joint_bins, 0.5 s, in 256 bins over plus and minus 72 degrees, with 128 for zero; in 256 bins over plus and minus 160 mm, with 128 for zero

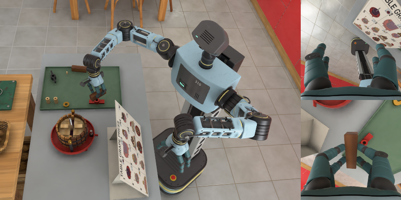R joints 54 81 -55 105 -87 88 -68, 426 -377 161, -1 16 -99, 1 -99 -16, 23, tips 18 -19 130, 19 20 131, -19 21 131, -19 -18 131. L joints 141 37 -123 81 127 -98 125, 489 228 413, 0 0 -100, 0 -100 0, 112, tips 19 66 131, 19 -66 131, -19 -66 131, -19 66 131. Torso joints 735. Base. Camera 995 477 1453, -47 -39 -79, -74 67 11

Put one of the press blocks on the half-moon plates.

153 86 122 80 110 138 158 18 128 128 128 128 128 128 128 128 128 128 128 128 128 128 128 129 128 128 128 255 128 128 128 128 128 128 128 128 128 128 128 128 129 128 128 128
